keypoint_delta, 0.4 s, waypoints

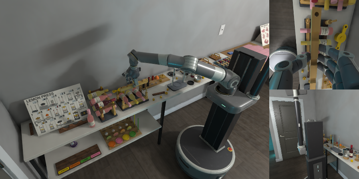R -26 867 1183, -5 99 12, -48 -13 87, 14, tips 0 -20 175, 30 18 177, 0 18 178, -30 18 178. Base. Camera 1906, -1 62 79, 100 1 0

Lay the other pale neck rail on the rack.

R499538500491499513505502488t500520491i500490496m500490496r500489496 B500500500
